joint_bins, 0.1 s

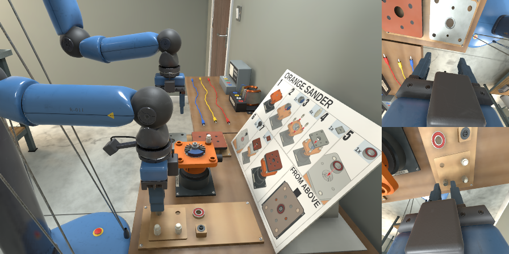R joints 11 -4 95 0 -91 -8, 401 -276 47, 0 0 -100, -5 -100 0, 26. L joints -19 5 95 0 -100 -73, 445 89 103, -1 0 -100, -100 4 1, 68. Torso joints 831. Base. Camera 424 -671 443, 11 87 -47, 99 -11 2

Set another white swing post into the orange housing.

128 128 126 128 130 128 71 128 128 128 128 128 128 184 128 128 128 128
